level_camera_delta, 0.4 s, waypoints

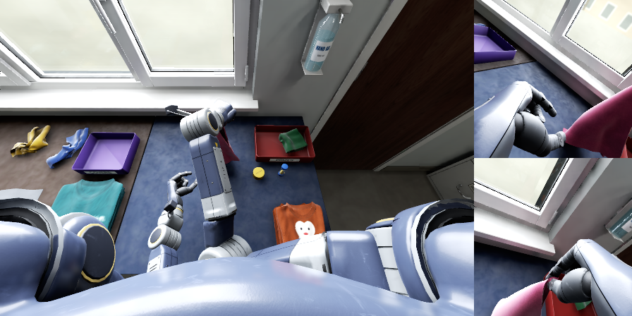R -63 472 419, -3 96 27, 36 -24 90, 0, tips 10 46 123, 17 52 126, 6 45 63, -10 43 56, -22 42 51. L -170 605 260, 57 41 71, 78 1 -63, 15, tips 15 -26 125, 15 -68 125, 6 -44 74, -9 -40 66, -21 -39 60. Base. Head 0 60. Camera 777, 0 87 50, 100 0 0

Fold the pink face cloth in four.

R497508500501496502501t510537476i510457470m500500501r500500500l500500500 L499501499500500500501t500501500i500500500m500500499r500500500l500500500 B500500500
